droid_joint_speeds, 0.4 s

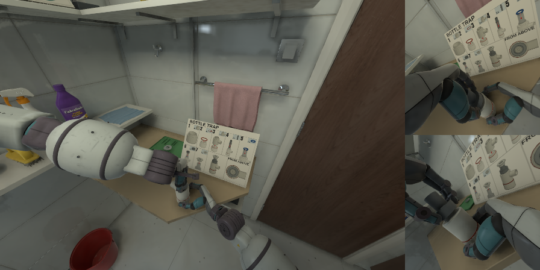R joints 33 24 -44 109 -142 22 -116, 573 155 25, -3 95 -30, 100 3 0, 58, tips 22 19 153, 31 96 155, 7 98 155. L joints 127 51 -123 136 40 -73 103, 573 158 137, -2 1 -100, -99 -11 2, 45, tips 22 -24 153, 34 -89 154, 9 -90 154. Torso joints 461. Base. Camera 212 12 657, 81 11 -57, 14 -99 0

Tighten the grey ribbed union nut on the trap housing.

[0.00, 0.00, -0.01, -0.01, 0.01, -0.01, 0.00, 0.64, 0.000, 0.000, 0.000, 0.000, 0.000, 0.000, 0.000, 0.000, 0.000, 0.35, 0.21, -0.40, -0.20, 0.38, 1.36, -1.79, 0.75, 0.000, 0.000, 0.000, 0.000, 0.000, 0.000, 0.000, 0.000, 0.000, 0.001, 0.000, 0.000, 0.000]
